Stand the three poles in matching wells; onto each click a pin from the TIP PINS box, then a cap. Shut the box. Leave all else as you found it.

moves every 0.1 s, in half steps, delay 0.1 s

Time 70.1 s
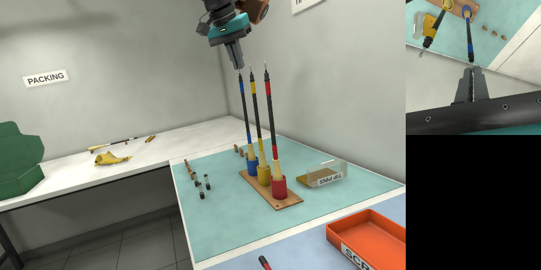C517 R529503410521594527420500560015

hold
R498490498
R493466495
R478448488
R443460469
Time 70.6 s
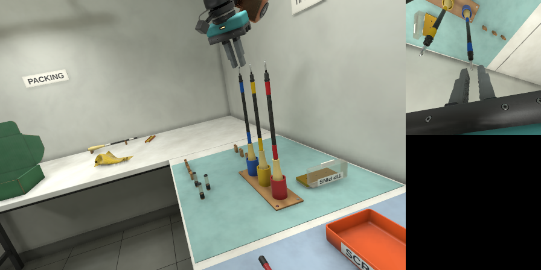C517 R528501410521594527420500560016

R413492455502500498516
R403540451
R413578455502500498500
R427606464504500499500
R437618468505500497500
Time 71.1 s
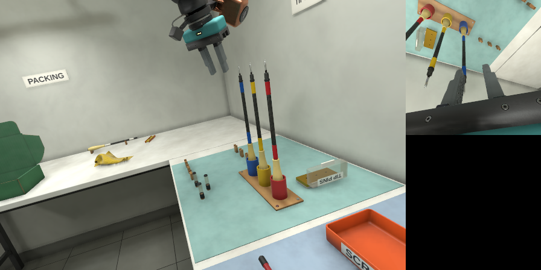C517 R511506402522593528420500560032

R439620468505500497500
R439620468505500497500
R439622468505500497500
R439622468
R441622469505500497500
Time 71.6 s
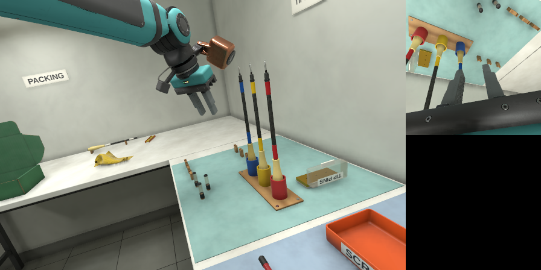C517 R499532396524592532420500561032

R440620471
R440620471505500497500
R444620471
R455618477504500499500
R468612484
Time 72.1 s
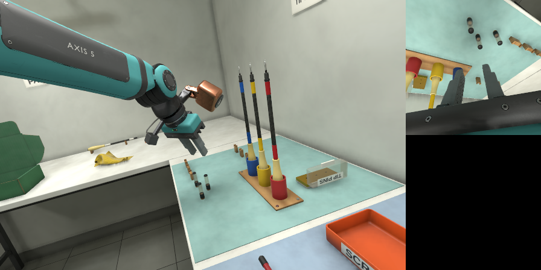C517 R486559390526590534421500561032

R481594490
R491572494
R496542497
R498518498
hold
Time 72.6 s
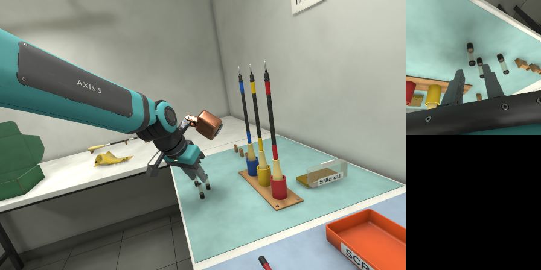C517 R483576388526590535421500561032

hold
R498500498
R498512498
R498528498
R498540500
R498540500
